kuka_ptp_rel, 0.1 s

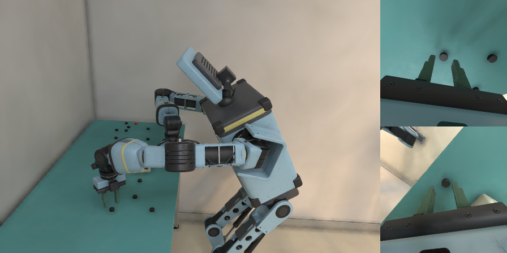R joints 120 31 -95 131 -92 86 -37, 347 -93 38, 1 0 -100, 68 74 1, 36. L joints 134 28 -119 76 -71 73 -19, 607 215 40, -1 0 -100, -87 -50 1, 36. Torso joints 382. Base. Camera 477 1219 786, -15 -91 -39, -99 14 5

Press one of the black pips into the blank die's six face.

R: PTP_REL {A1 -0.41, A2 -0.16, A3 -0.31, A4 -0.27, A5 -0.59, A6 -0.18, A7 -0.07}
